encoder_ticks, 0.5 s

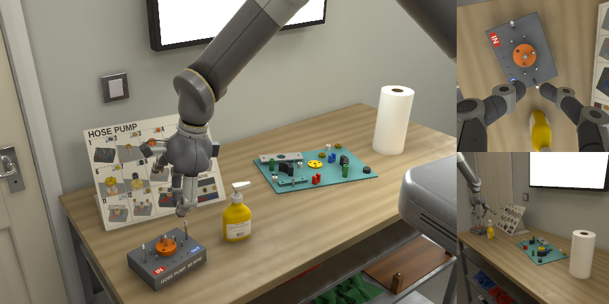R joints -59 40 -14 100 12 35 28, 470 467 993, 12 17 -98, 99 -12 10, 17, tips 0 -21 176, 30 121 160, 0 19 178, -30 120 161. Torso joints 875. Base. Camera -308 716 1535, 80 -38 -46, -44 -90 -1
1378,2506,1886,3182,2189,2450,2372,17,0,-21,176,30,121,160,0,19,178,-30,120,161,875,0,0,2048

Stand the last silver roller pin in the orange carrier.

1516,2425,1912,3232,2096,2536,2128,17,0,-21,176,30,125,156,0,19,178,-30,124,157,875,0,0,2048
